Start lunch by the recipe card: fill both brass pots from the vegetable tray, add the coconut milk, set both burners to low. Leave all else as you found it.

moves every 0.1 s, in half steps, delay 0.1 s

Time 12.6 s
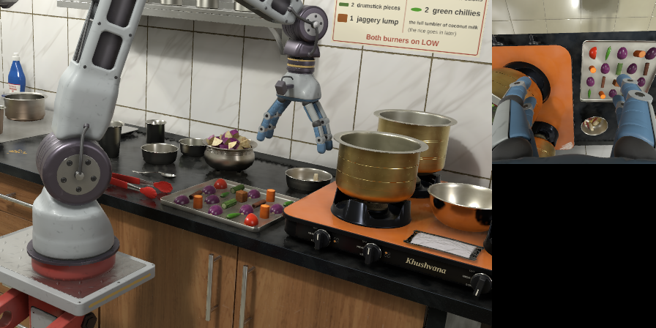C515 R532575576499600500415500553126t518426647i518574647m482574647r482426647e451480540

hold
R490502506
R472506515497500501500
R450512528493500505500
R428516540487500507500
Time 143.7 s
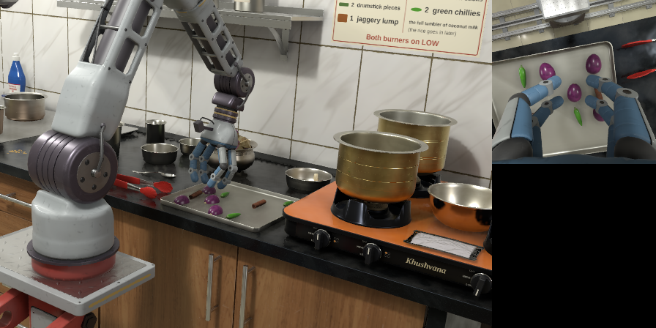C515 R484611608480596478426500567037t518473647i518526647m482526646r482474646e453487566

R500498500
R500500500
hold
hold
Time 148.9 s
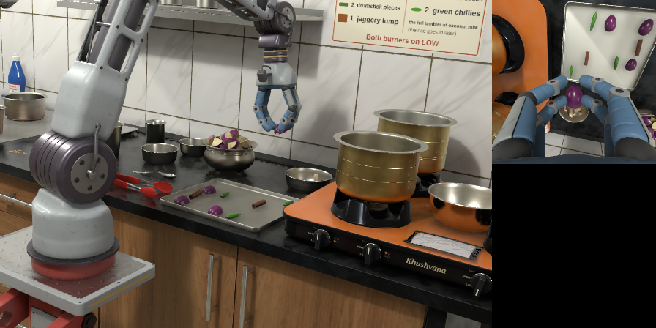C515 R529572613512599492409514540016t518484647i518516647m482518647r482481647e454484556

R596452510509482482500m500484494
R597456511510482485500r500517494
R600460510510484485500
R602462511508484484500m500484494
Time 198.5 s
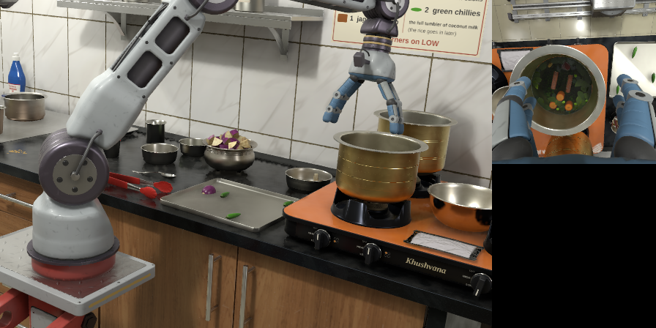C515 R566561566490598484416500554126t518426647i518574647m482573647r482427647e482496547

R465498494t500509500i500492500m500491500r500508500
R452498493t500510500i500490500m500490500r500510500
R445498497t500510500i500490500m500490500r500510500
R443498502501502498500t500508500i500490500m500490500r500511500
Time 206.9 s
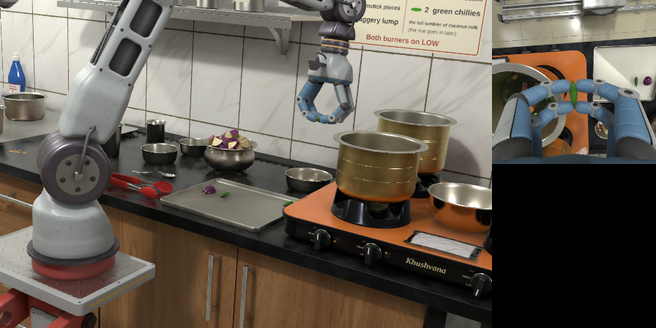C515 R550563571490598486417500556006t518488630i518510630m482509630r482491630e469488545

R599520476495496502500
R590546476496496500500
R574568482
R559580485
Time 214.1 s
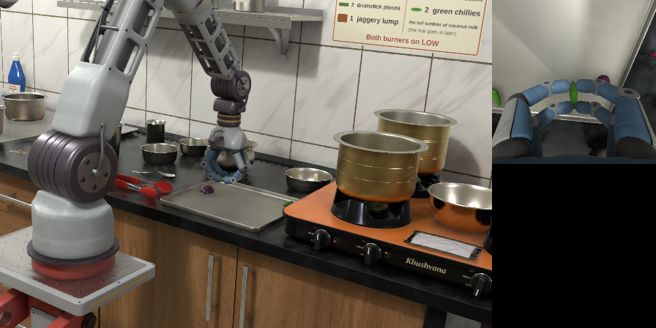C515 R494615622500600500409500541006t518488630i518510630m482509630r482491630e453488566

hold
hold
hold
hold
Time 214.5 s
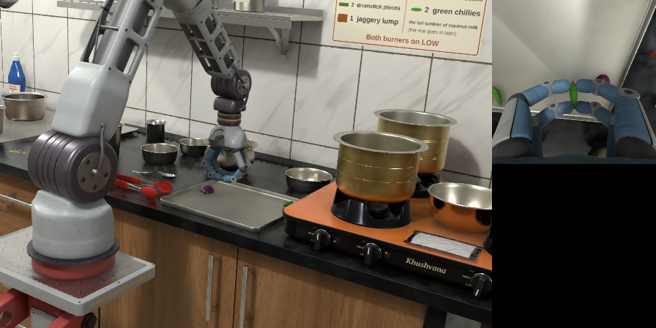C515 R494615622500600500409500541006t518488630i518510630m482509630r482491630e453488566

hold
R504480497498502499500
R513456493497502501500
R531432480496502503500
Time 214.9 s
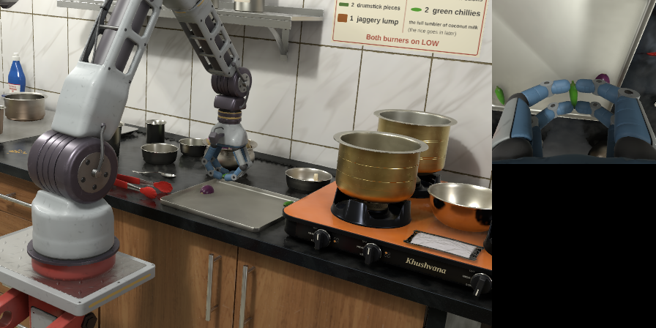C515 R496611621500600499409500542006t518488630i518510630m482509630r482491630e452486564

R546422467494504504500
R558418460494506504500
R565424457494504504500
R570428450495504502500
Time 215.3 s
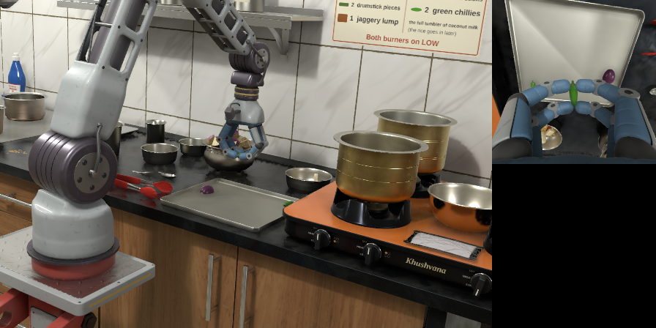C515 R507594613497600496411499545006t518488630i518510630m482509630r482491630e452484557

R574432448493504501500
R576436447492504503500
R576440447492504503500
R579446446494504504500
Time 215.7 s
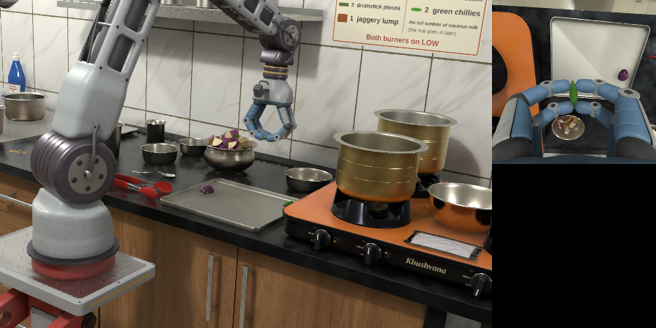C515 R523580602495600492412499547006t518488630i518510630m482509630r482491630e456484553

R580450444494504504500
R583452443492504503500
R584454441493504501500
R586462441495504502500
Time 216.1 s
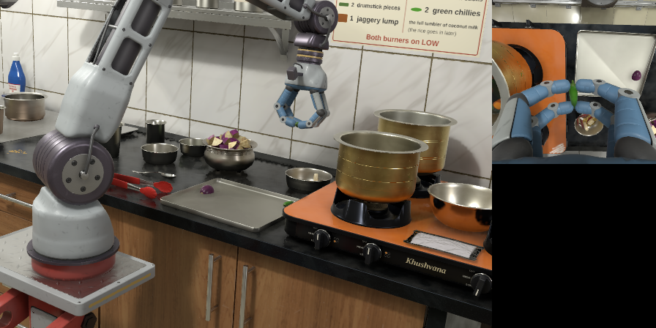C515 R540570590492599488413499550006t518488630i518510630m482509630r482491630e465487551

R587468439494504504500
R590478438492504503500
R590488438493504501500
R588506437495504502500
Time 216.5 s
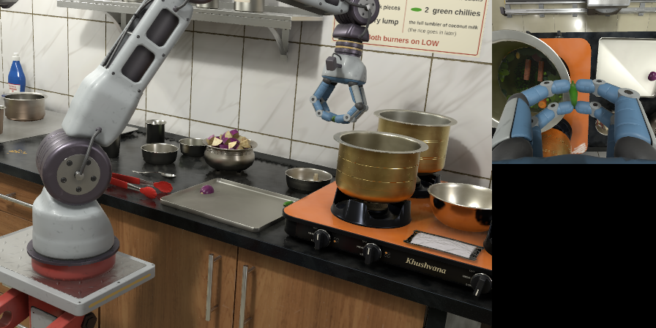C515 R558564576490598484415500553006t518488630i518510630m482509630r482491630e478494550

R584526440
R572554451
R552574464
R531574480
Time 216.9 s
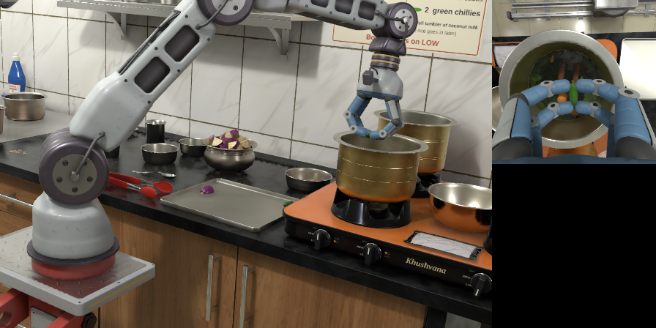C515 R573575565488598483416499554006t518488630i518510630m482509630r482491630e491502548

R512558490
R503532499
hold
hold
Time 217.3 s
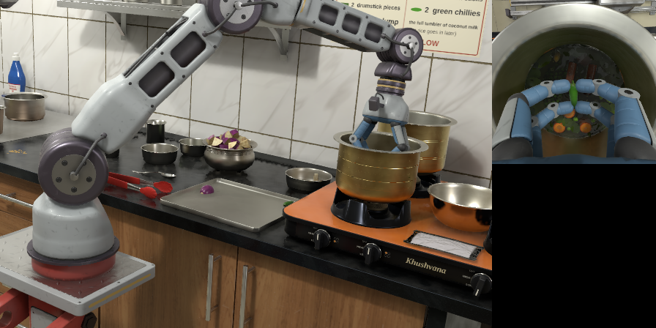C515 R575582564489598483416500553006t518488630i518510630m482509630r482491630e493504548

hold
hold
hold
hold
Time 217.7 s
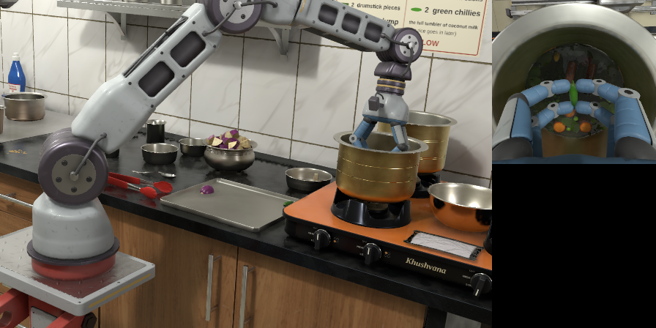C515 R575582564489598483415500553006t518488630i518510630m482509630r482491630e493504548

R500498500i500497499m500498499r500503499
R500496500t500501500i500499500m500499500r500501500
R500496500t500499500i500501500m500501500r500499500
R500496500
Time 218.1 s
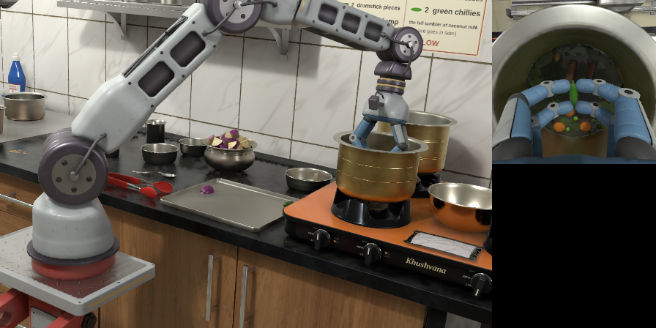C515 R575582564489598483415500553007t518488630i518511630m482510631r482490631e493504548

R500496500t500499499i500501499m500501499r500499499
R500492500t500498500i500501500m500501500r500499500
R497474501t500496500i500504500m500504500r500496500
R494450504t500493500i500508500m500509500r500491500
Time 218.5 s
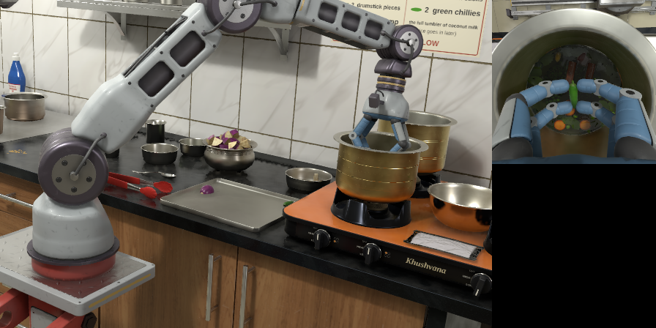C515 R575579564489598483415500553011t518485630i518513630m482511630r482489630e492503548

R486424511t500493500i500508500m500510500r500490500
R471410521t500496500r500493500
R452410534500506504500
R436426546499514511500
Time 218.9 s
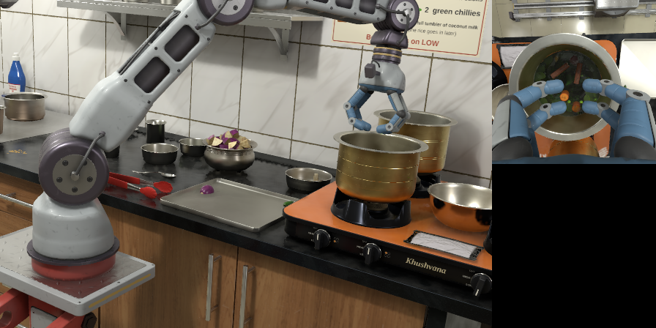C515 R569562568488598483416499555025t518479630i518520630m482521630r482480630e487499549

R424448558499522515500
R417464561497526519500i500501500m500501500r500499500
R413478566498528521500t500496500i500505500m500504500r500495500
R412492567498530521500t500492501i500508500m500508500r500492500
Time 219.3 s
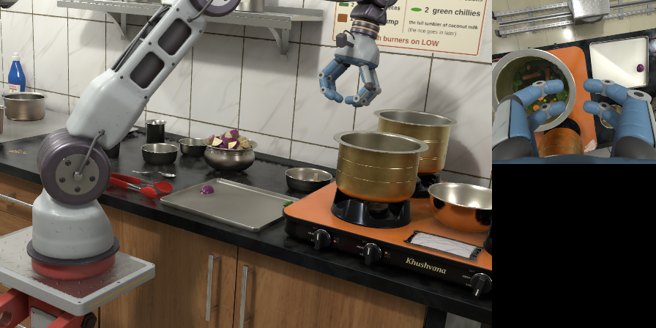C515 R552553581474595485428491568027t518478630i518522630m482522630r482478631e481497553

R410500567498530521500t500489502i500510501m500510501r500490501
R410506567500530522500t500489505i500511505m500511505r500489505
R410512567500530522500t500489510i500512510m500512510r500488510
R410516567500530522500t500489512i500510512m500508511r500492511
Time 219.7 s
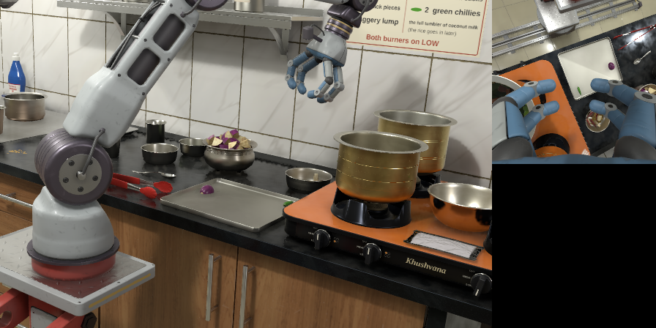C515 R532553596457590491446482582055t518464636i518535635m482535636r482465636e476494556

R410520567500530522500t500490511i500510511m500508510r500492510
R410522567500532522500t500490506i500511507m500511507r500489507
R410524567500532522500t500490503i500511504m500513504r500487504
R411524565498530521500t500489500i500511501m500513501r500487501
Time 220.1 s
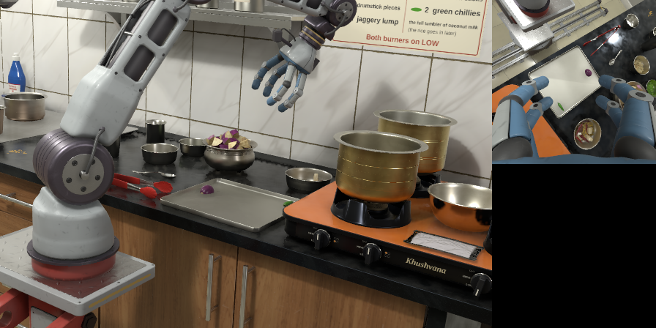C515 R513557610443582502469477592082t518451647i518549647m482549646r482452646e470491558

R411528565498530521500t500489500i500511500m500512500r500488500
R411530565500530522500t500489500i500512500m500511500r500489500
R411530565500532522500t500489500i500512500m500511500r500489500
R411530565499532520500t500490500i500511500m500511500r500489500
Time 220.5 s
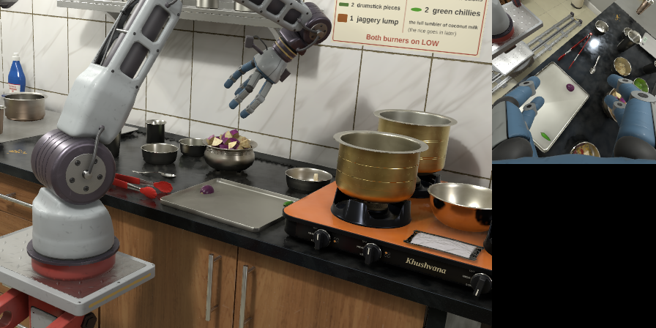C515 R494562624433573514493475597111t518437647i518563647m482563647r482437647e465490560

R411530565499530520500t500490500i500511500m500511500r500489500
R411532565500530522500t500493500
R413534566500532522500i500503500
R411534565499532520500
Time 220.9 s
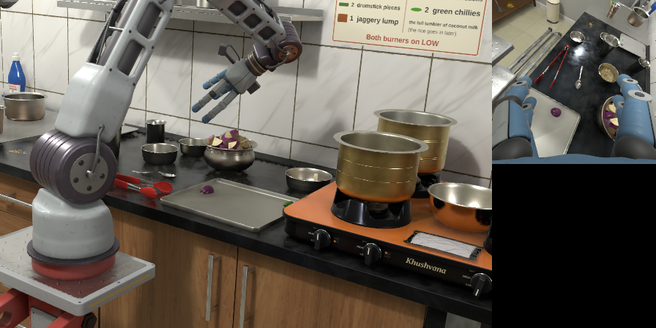C515 R475568639427562528517477596126t518426647i518574647m482574646r482426647e459488562

R411534565499530520500
R411534565501530521500
R413536566500532522500
R414536564498532521500
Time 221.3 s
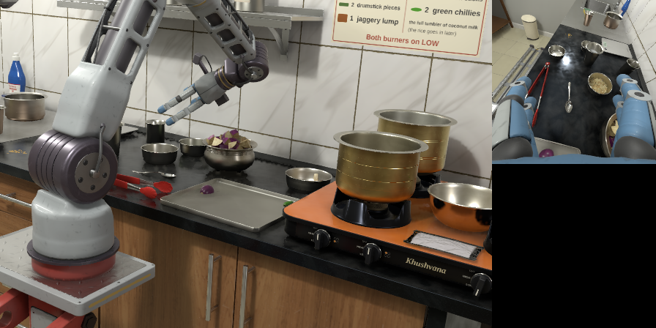C515 R456575653426552543540482590126t518426647i518574647m482574647r482426647e454488565

R414536564499532520500
R411536565499532520500
R413538566498530521500
R415540567498530521500
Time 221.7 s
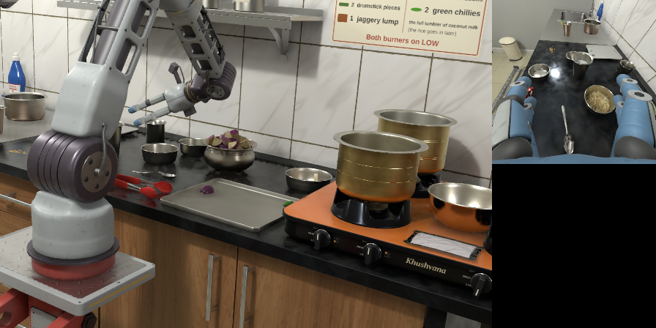C515 R438582668430542558561491579126t518426647i518574647m482574647r482426647e449489572

R416540568499530520500
R420538565498528517500
R436534555499518511500
R455526540500508504500
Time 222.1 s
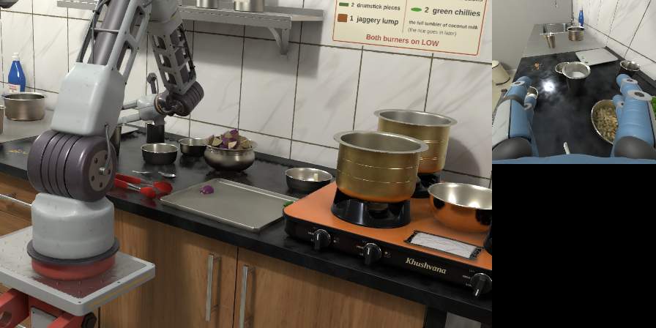C515 R422589681437534570574500567126t518426647i518574647m482574647r482426647e443493582

R478516522
hold
hold
hold
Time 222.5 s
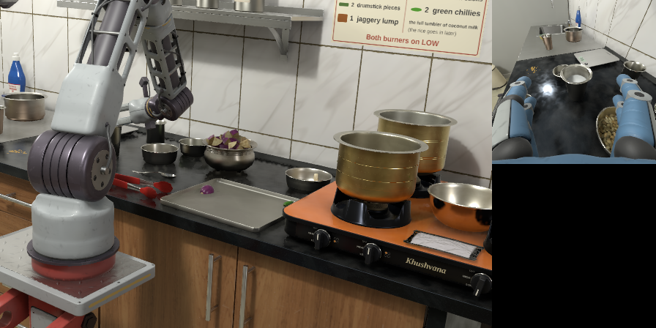C515 R419591684438534570575500566126t518426647i518574647m482574647r482426647e441494585

hold
hold
hold
hold
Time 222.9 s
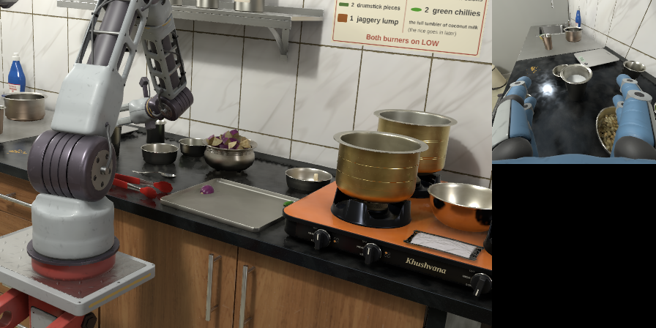C515 R419591684438534570575500566126t518426647i518574647m482574647r482426647e441494585

hold
hold
hold
hold
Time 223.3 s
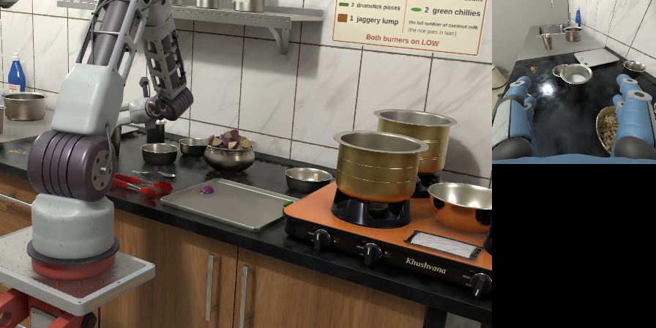C515 R419591684438534570575500566126t518426647i518574647m482574647r482426647e441494585

hold
hold
hold
hold
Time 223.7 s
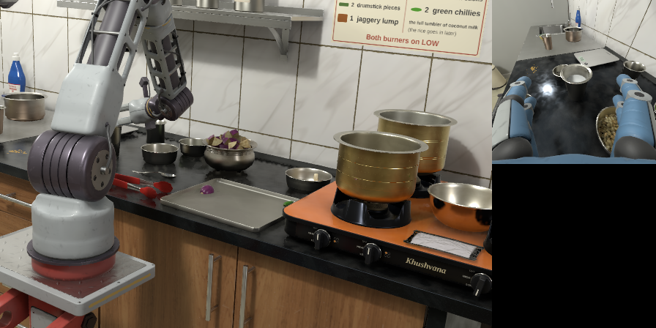C515 R419591684438534570575500566126t518426647i518574647m482574647r482426647e441494585

hold
hold
hold
hold
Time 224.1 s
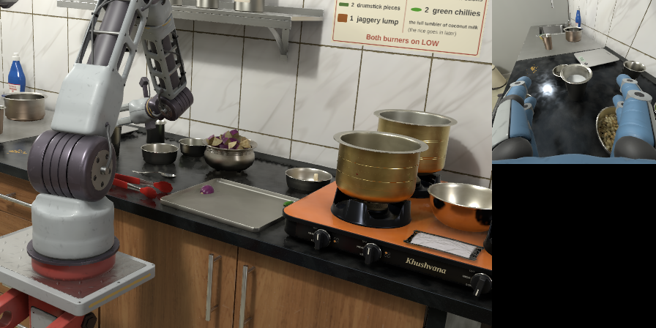C515 R419591684438534570575500566126t518426647i518574647m482574647r482426647e441494585

hold
hold
hold
hold
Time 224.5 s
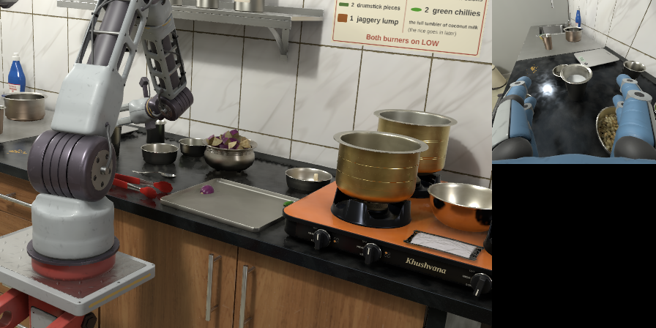C515 R419591684438534570575500566126t518426647i518574647m482574647r482426647e441494585

hold
hold
hold
hold
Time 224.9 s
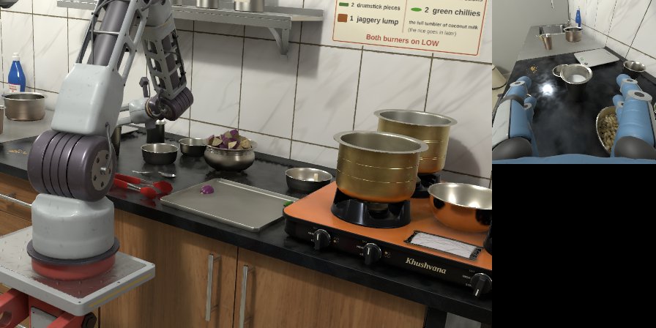C515 R419591684438534570575500566126t518426647i518574647m482574647r482426647e441494585

hold
hold
hold
hold
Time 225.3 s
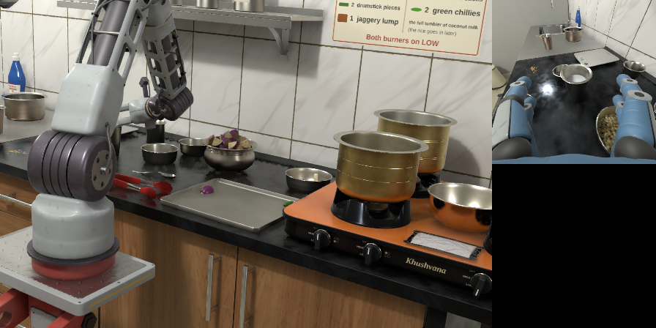C515 R419591684438534570575500566126t518426647i518574647m482574647r482426647e441494585

hold
hold
hold
hold
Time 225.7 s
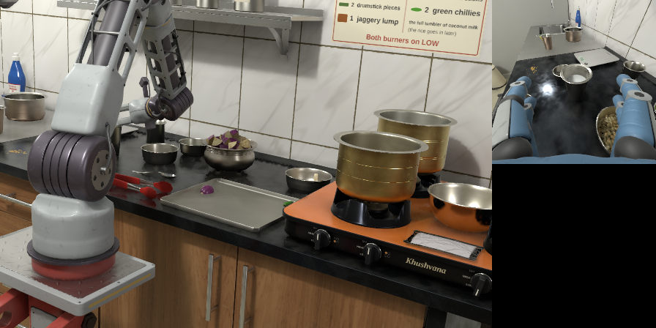C515 R419591684438534570575500566126t518426647i518574647m482574647r482426647e441494585

hold
hold
hold
hold
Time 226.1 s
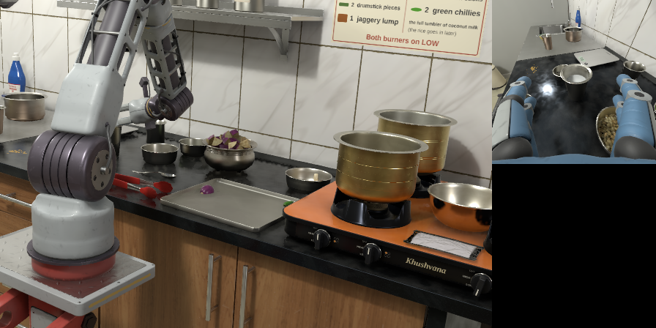C515 R419591684438534570575500566126t518426647i518574647m482574647r482426647e441494585

hold
hold
hold
hold
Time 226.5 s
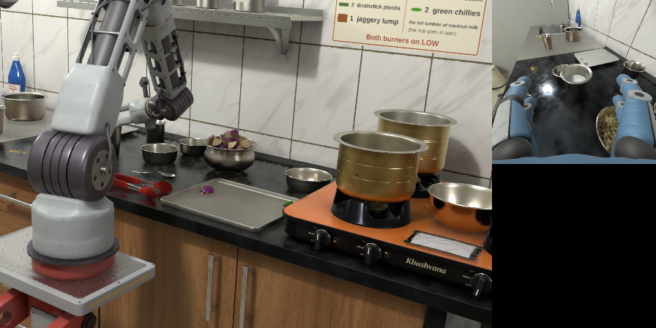C515 R419591684438534570575500566126t518426647i518574647m482574647r482426647e441494585

hold
hold
hold
hold
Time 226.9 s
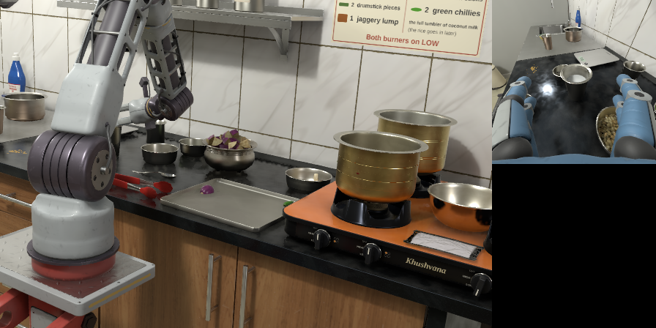C515 R419591684438534570575500566126t518426647i518574647m482574647r482426647e441494585

hold
hold
hold
hold
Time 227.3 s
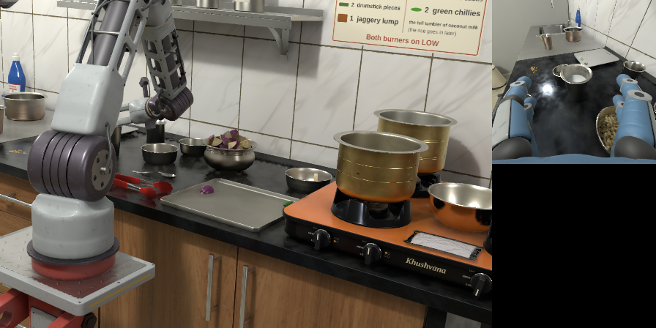C515 R419591684438534570575500566126t518426647i518574647m482574647r482426647e441494585

hold
hold
hold
R495508509t500501500i500499500m500499500r500501500
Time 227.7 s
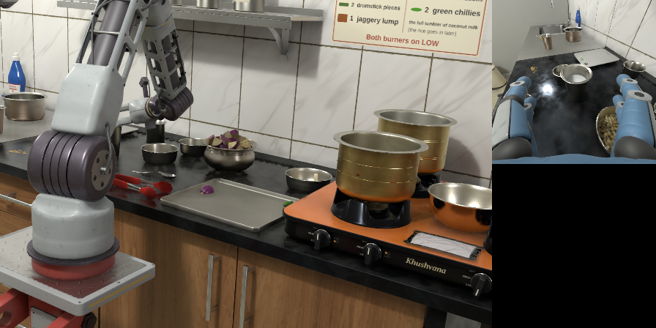C515 R419591684438534570575500566126t518426647i518574647m482574647r482426647e441494585

R490518515t500505500i500495500m500495500r500505500
R486524518t500508500i500492500m500492500r500508500
R487524516t500510500i500490500m500490500r500510500
R486524518t500506500i500499500m500499500r500501500
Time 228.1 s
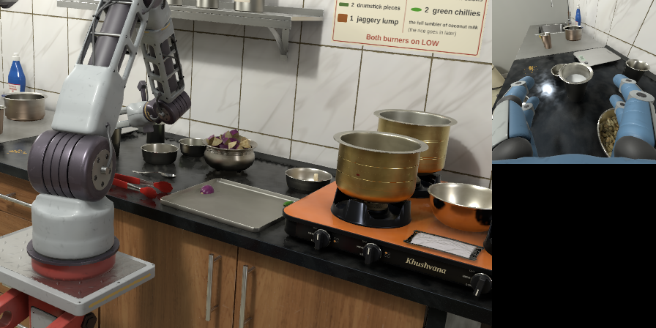C515 R417595687438534570575500566115t518434647i518565647m482565647r482435647e441497589

R486526518t500502501i500495502m500494502r500506502
R487526516t500496499i500500499m500499499r500500499
R490526515t500499499i500498499m500497499r500503499
R488524514t500503499i500499499m500498499r500501499
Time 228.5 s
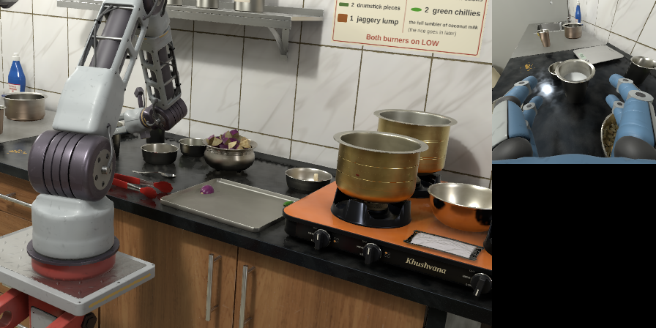C515 R414600691438534570575500566112t518435647i518563647m482562647r482438647e441501594

R489522512i500500499m500501500r500499500
R494514508t500505501i500494501m500494501r500506501
Rt500501500i500499500m500499500r500501500
Ri500498500m500499500r500501500
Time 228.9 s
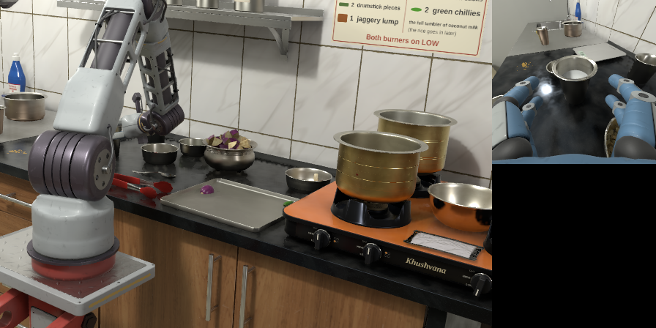C515 R413603693438534570575500566104t518440647i518560647m482559647r482441647e440503597

Rt500504501i500493501m500494501r500505501
Rt500499500i500501500m500500499r500500499
Rt500504500i500495500m500494500r500506500
Rt500499499i500503499m500504499r500497499
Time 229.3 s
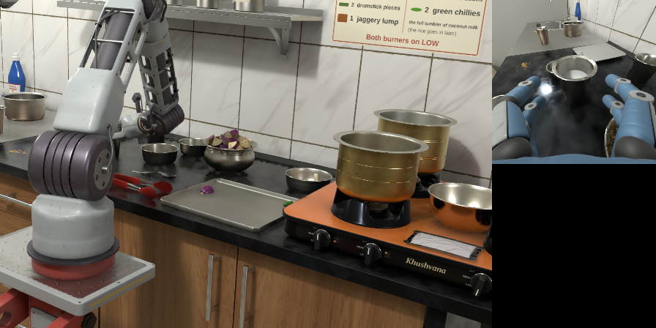C515 R413603693438534570575500566100t518441647i518558647m482557647r482443647e440503597

hold
hold
Rt500499500
Ri500501500
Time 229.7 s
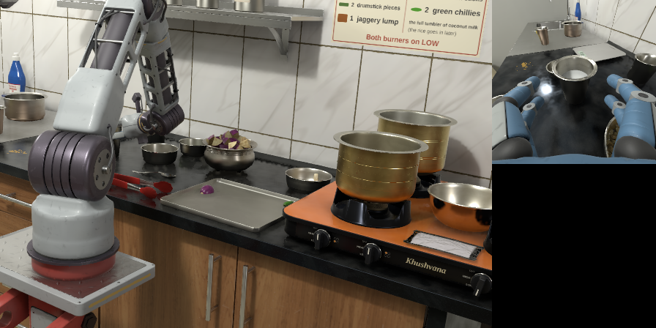C515 R413603693438534570575500566102t518440647i518559647m482560647r482440647e440503597

R496506504t500505500i500497500m500496500r500504500
R489516512t500506500i500495500m500495500r500506500
R482524522m500495500r500505500
R476526530i500495500m500495500r500505500
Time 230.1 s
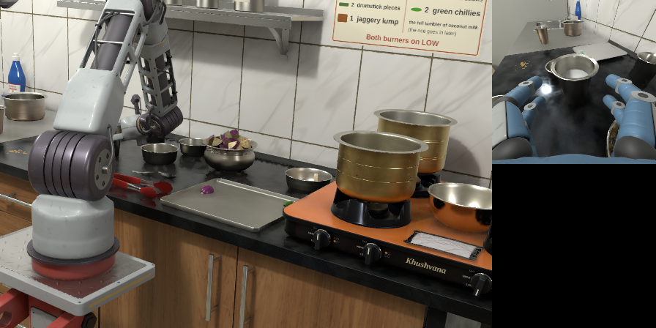C515 R411606695438534570575500566094t518445647i518555647m482556646r482445647e439506600

R473526531t500501500i500495500m500495500r500505500
R475522528t500501500m500495500
R477516524t500502500i500497500
R480512521t500503500
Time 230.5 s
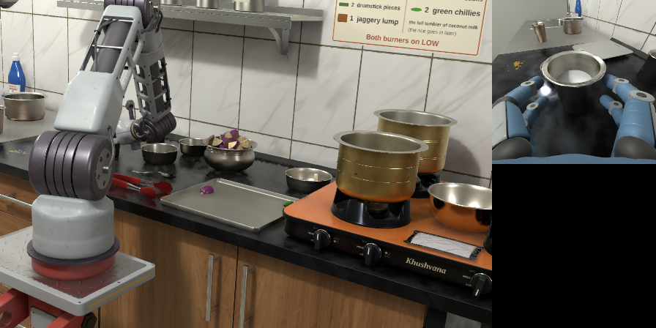C515 R406611701438534570575500566088t518447647i518551647m482551646r482449647e436511605

R487508516t500504500i500496500m500496500r500504500
R493502510t500504500i500495500m500495500r500505500
Rt500504500i500495500m500495500r500505500
R497500501t500503500i500495500m500495500r500505500
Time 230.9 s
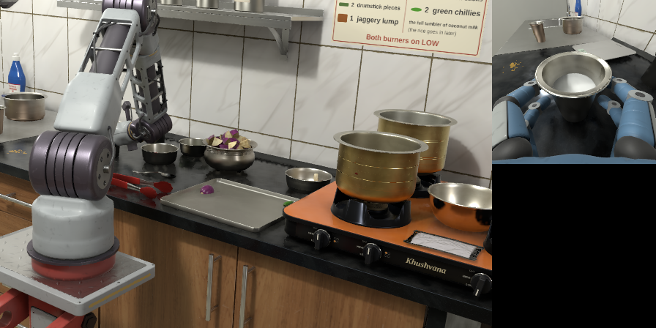C515 R404612704438534570575500566079t518452646i518546647m482546646r482453646e435512607

Rt500503500i500495500m500495500r500505500
R500500500t500503500i500495500m500495500r500505500
Rt500503500i500495500m500495500r500505500
Rt500504500i500495500m500495500r500505500
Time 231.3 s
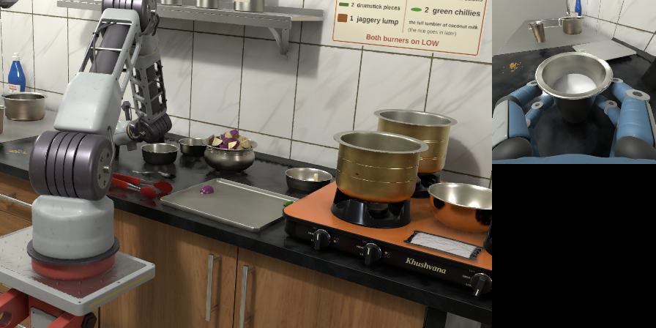C515 R404612704438534570575500566070t518455646i518542647m482541646r482459646e435512607

Rt500505500i500501500m500495500r500505500
Rt500505500i500501500m500495500r500505500
R500498500t500505500m500499500r500500501
Rt500501500i500499500m500499500r500501500
